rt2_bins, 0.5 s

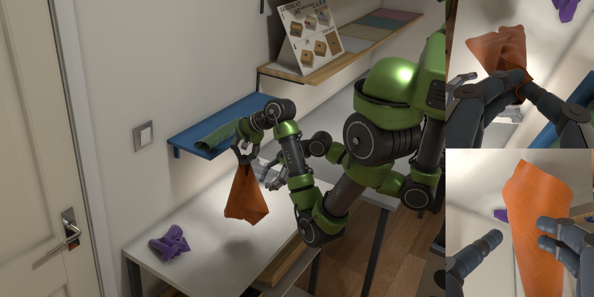R 529 -41 201, 30 64 -71, -91 42 0, 36, tips 0 -27 145, 12 26 146, -12 26 146. L 548 81 350, 24 -6 -97, 91 36 20, 0, tips 0 7 146, 12 -4 147, -12 -5 148. Camera -189 1071 1093, 55 -67 -50, -76 -64 1

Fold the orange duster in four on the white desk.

0 114 98 130 138 122 128 160 128 124 128 128 133 128 128 132 128 128 128 128 128 128 128 255 128 128 128 128 128 128 128 128 128
